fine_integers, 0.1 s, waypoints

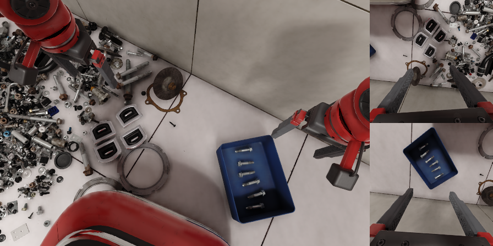R 495 -189 289, 1 -1 -100, 8 100 -1, 80. L 462 256 294, 2 0 -100, -10 99 0, 80. Camera 319 -5 728, 28 9 -96, 38 -92 2
49537,-18870,28880,1297,31287,-101,8000,46238,25566,29371,-1588,31152,8,8000

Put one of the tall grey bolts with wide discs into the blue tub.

49878,-26122,28869,4139,30748,-255,8000,49206,26390,27892,-4762,30313,-61,8000
